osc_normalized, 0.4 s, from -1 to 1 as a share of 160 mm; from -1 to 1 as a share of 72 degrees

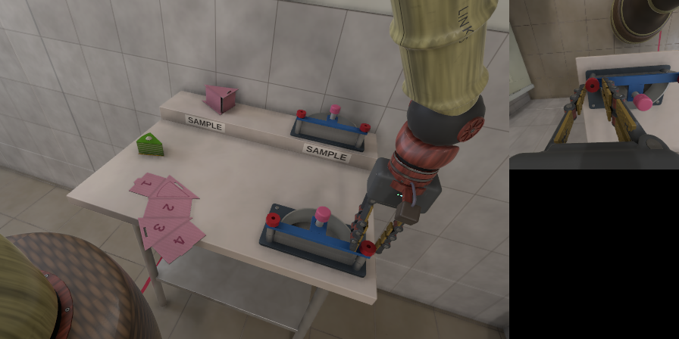R 515 -325 91, 1 0 -100, -27 96 0, 34. Camera 111 -290 515, 66 39 -64, 57 -82 8

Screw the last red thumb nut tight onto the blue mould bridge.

[-0.063, -0.078, 0.006, 0.000, 0.000, 0.000, 0.49]
